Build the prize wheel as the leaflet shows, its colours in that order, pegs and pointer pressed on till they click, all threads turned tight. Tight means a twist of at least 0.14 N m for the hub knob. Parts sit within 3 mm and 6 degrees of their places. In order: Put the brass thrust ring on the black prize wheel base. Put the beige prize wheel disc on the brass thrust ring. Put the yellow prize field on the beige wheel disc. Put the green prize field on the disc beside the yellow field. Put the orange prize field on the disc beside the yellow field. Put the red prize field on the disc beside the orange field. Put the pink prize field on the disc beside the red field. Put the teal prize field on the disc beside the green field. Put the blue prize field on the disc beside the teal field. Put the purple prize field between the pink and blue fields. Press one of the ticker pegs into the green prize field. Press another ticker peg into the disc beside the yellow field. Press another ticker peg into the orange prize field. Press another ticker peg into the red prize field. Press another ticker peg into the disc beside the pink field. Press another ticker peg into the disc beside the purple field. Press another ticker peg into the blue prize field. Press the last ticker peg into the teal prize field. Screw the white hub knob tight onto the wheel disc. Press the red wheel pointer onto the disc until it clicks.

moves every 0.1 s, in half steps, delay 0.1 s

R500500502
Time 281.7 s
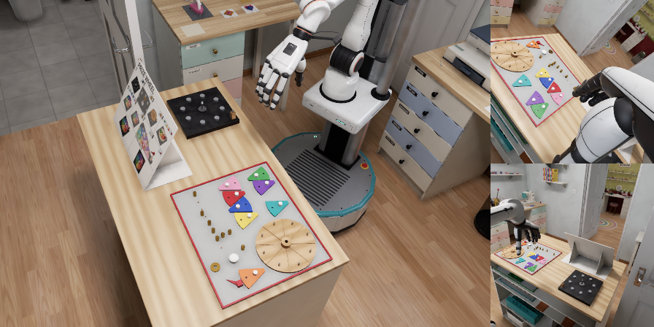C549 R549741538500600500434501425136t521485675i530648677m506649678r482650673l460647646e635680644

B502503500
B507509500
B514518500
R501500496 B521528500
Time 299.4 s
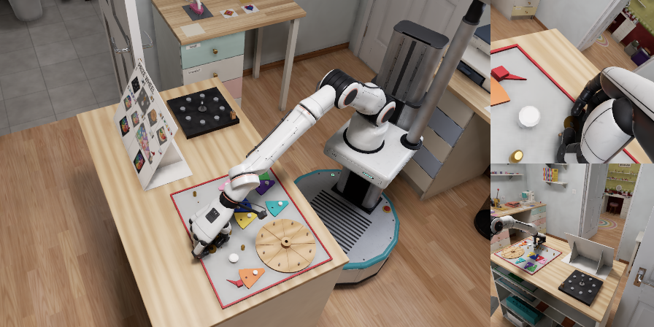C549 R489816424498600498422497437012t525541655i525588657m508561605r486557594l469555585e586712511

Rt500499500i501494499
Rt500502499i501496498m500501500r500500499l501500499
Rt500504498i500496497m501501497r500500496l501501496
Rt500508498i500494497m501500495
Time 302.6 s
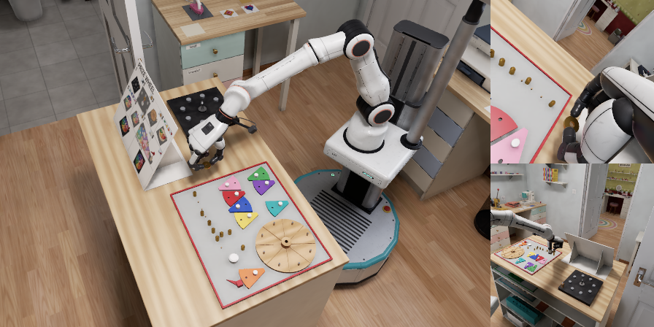C549 R480794500497600498416496445012t525542655i525586658m509563589r486561580l469560572e598689545

R491498610500504498500
R491496610500504500500
R491498608502504500500
R491498610502504500500
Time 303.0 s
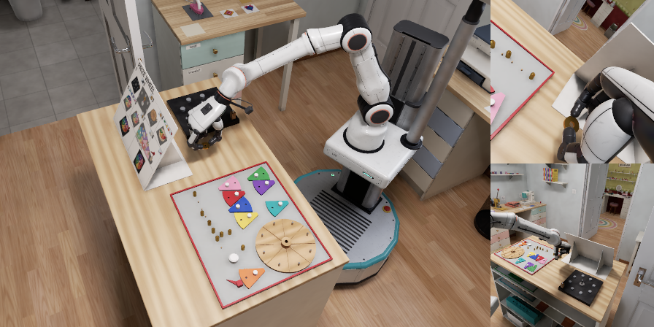C549 R478794527497600498415496448012t525542655i525586658m509563589r486561580l469560572e599688554

R491500608502504498500
R489498608502504498500
R489498608
R492500606500504500500
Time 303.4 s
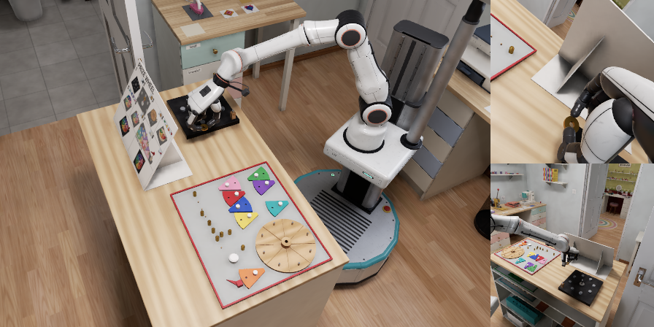C549 R475794548497600498414497450012t525542655i525586658m509563589r486561580l469560572e597689559

R491500608
R492498606502504500500
R492498606502504498500
R492498602502504500500
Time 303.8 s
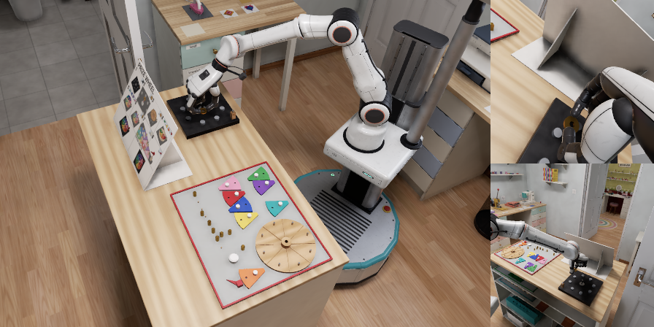C549 R473794572497600498412497452012t525542655i525586658m509563589r486561580l469560572e594692567

R492500592502504500500
R494508568502504500500
R497516540
R501512516
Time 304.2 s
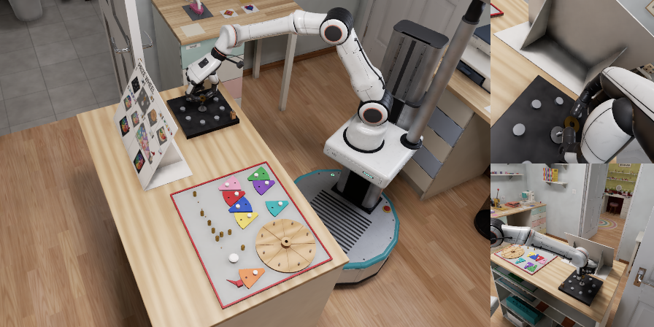C549 R471796590497600498411497454012t525542655i525586658m509563589r486561580l469560572e590696575

hold
R502498498
hold
hold
hold
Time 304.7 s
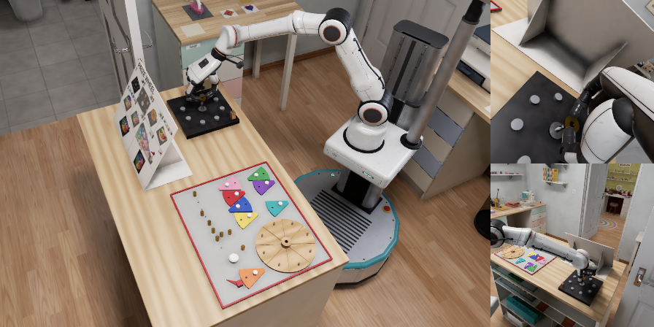C549 R471797591497600499411497454012t525542655i525586658m509563589r486561580l469560572e589697576

R503498496
hold
hold
R500498498
hold
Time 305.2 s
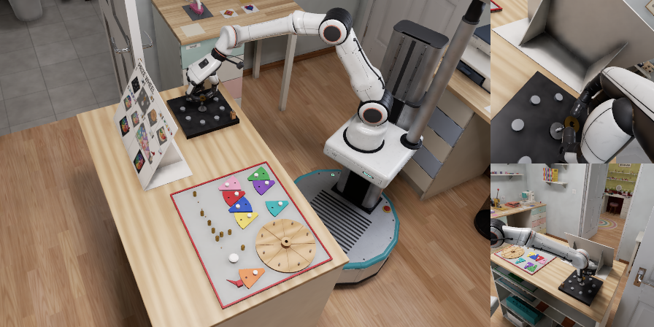C549 R471797591497600499411497454012t525542655i525586658m509563589r486561580l469560572e589696576

hold
R502500498
R503504496
R503508494
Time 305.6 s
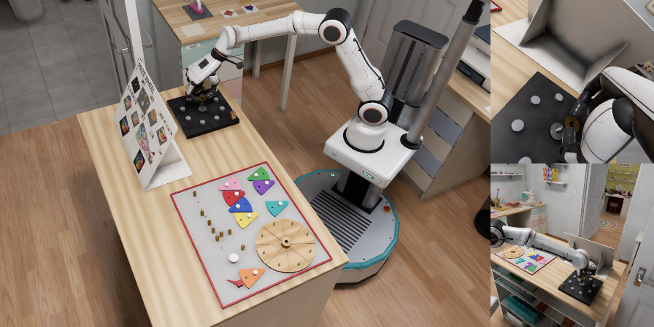C549 R471797591497600499411497454012t525542655i525586658m509563589r486561580l469560572e589696576

R503510494
R503508496
R502508498
R502508500
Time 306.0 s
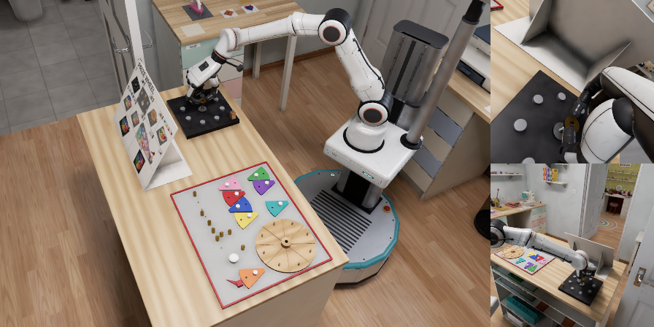C549 R471800590497600499411497454012t525542655i525586658m509563589r486561580l469560572e589697576

R502510500
R500506500
R500504498
R500504498
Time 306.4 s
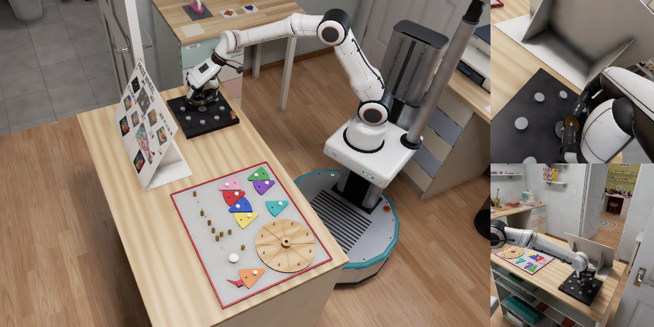C549 R471802590497600499411497454012t525542655i525586658m509563589r486561580l469560572e588698576

R502506498
R502506498
R502508498
R502510498
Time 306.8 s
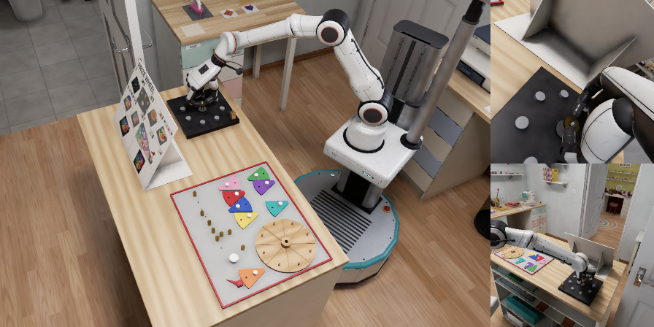C549 R471804590497600499411497454012t525542655i525586658m509563589r486561580l469560572e587698576

R502510498
R502510500
R504510501
R502510498500502500500
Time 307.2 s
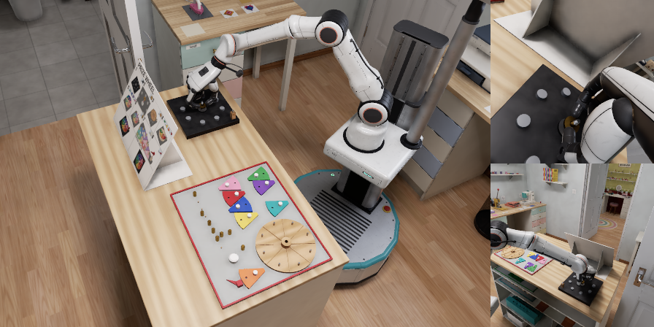C549 R471807590497600499411497454011t525542655i525586658m509563589r486561580l469560572e586699577

R502508498
R502508498
R502508498
R502508498
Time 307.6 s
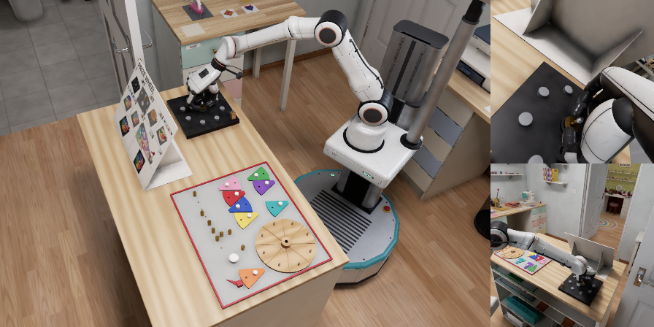C549 R471809590497600499411497455011t525542655i525586658m509563589r486561580l469560572e586699577

R502504498
R502502498
hold
hold
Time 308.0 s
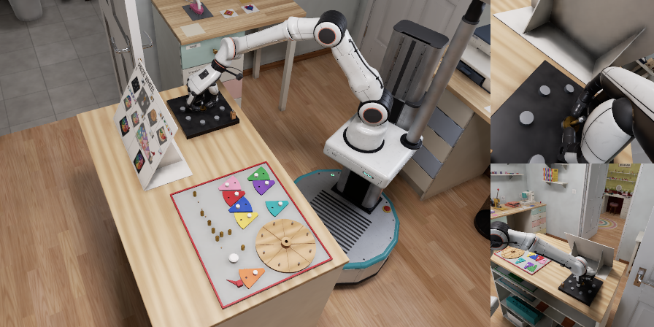C549 R471810590497600499411497455011t525542655i525586658m509563589r486561580l469560572e586700577

R502496498t500509496i502491496
Rt500503499i501497499
Rt500499500i500501500
R502496500t501498500
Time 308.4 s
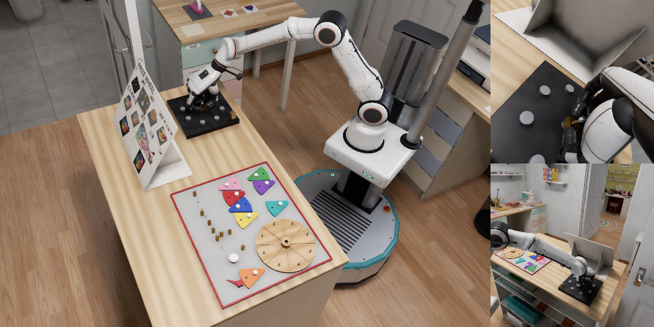C549 R471810590498600498411497455012t524542655i525586658m509563589r486561580l469560572e586699577

R502496500t500497500i499502500
R502492500t500495500i499507500m500499504r500499502l500499502
R502476498t499491501i499511499m500499508r500500505l500500504
R506460489i499511499m499500510r500499506l500498505
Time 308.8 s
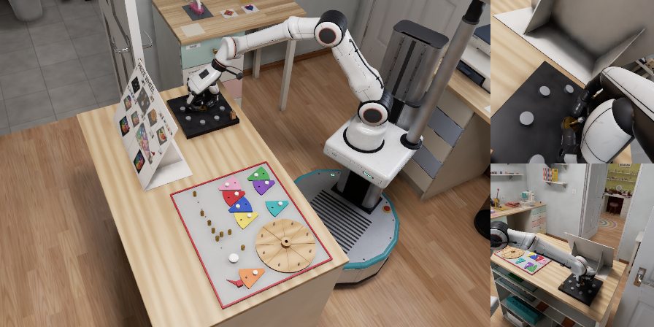C549 R471809590497600499411497455017t524538655i524591658m509563591r486561581l469559573e586699577

R519466459t499497499m499500509r500495507l501497508
R537484427m500500508r500496506
R546494409t500501499m500499506r500498506l501500504
R549496403500498500500r500501505l501500502
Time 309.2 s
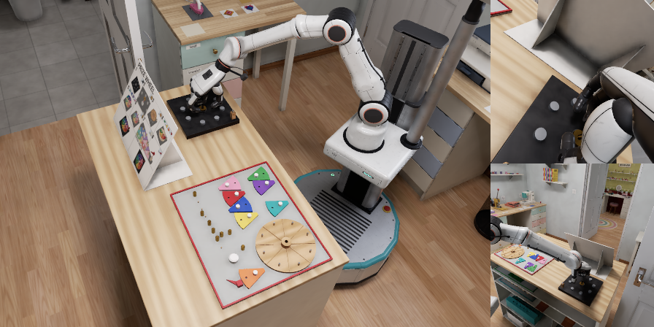C549 R478803576497600499411497455026t523533654i524600657m509562604r486557590l469556582e594692570

R549498405r500500503l501500502
R547500405r500500502
R549498403i500499500l500499501
R549498405
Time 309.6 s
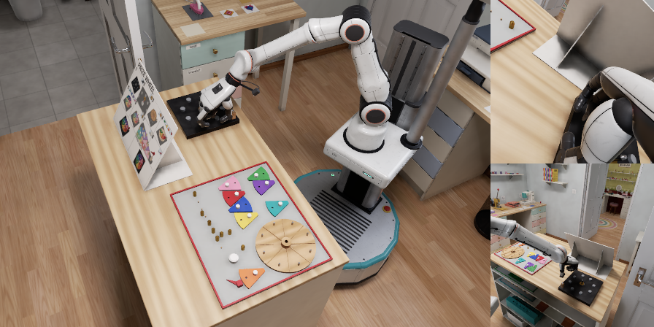C549 R487803557497600499411497455026t524533655i524600657m509562605r486557593l470556584e602687563

R547498405
R549498403
R549498405
R549498405
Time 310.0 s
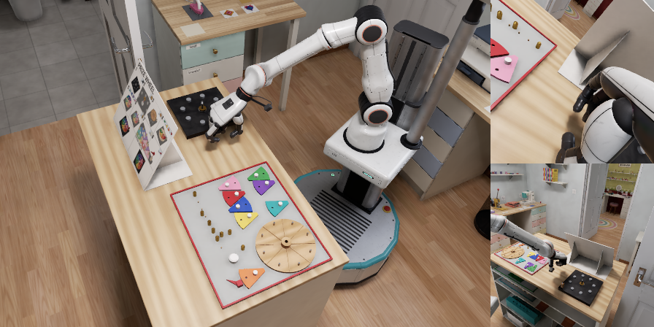C549 R498803536497600499411497455026t524533655i524599657m509562605r486557594l469555584e611683556

R547498405
R547498405
R547498405
R549498405
